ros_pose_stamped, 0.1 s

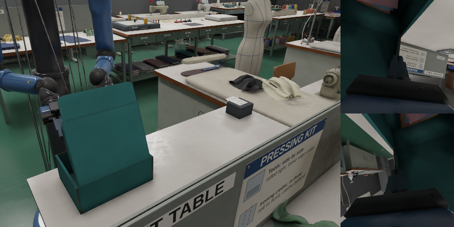R 477 -128 235, 87 -8 -49, 12 99 5, 2. L 474 120 235, 87 10 -49, -15 99 -5, 2. Base. Camera 1297 -302 724, -70 55 -46, 60 80 3
right_pose: {position: {x: 0.4765, y: -0.1275, z: 0.2349}, orientation: {x: 0.065, y: 0.860, z: -0.009, w: 0.507}}
right_gripper: {position: 0.0022}
left_pose: {position: {x: 0.4741, y: 0.1201, z: 0.2345}, orientation: {x: -0.076, y: 0.859, z: 0.015, w: 0.507}}
left_gripper: {position: 0.0022}
base: {forward: 0.0000, left: 0.0000, turn_left: 0.000}

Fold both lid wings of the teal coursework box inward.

right_pose: {position: {x: 0.4655, y: -0.1284, z: 0.2186}, orientation: {x: 0.067, y: 0.835, z: -0.003, w: 0.545}}
right_gripper: {position: 0.0000}
left_pose: {position: {x: 0.4630, y: 0.1207, z: 0.2183}, orientation: {x: -0.075, y: 0.834, z: 0.014, w: 0.546}}
left_gripper: {position: 0.0002}
base: {forward: -0.0001, left: 0.0000, turn_left: 0.000}
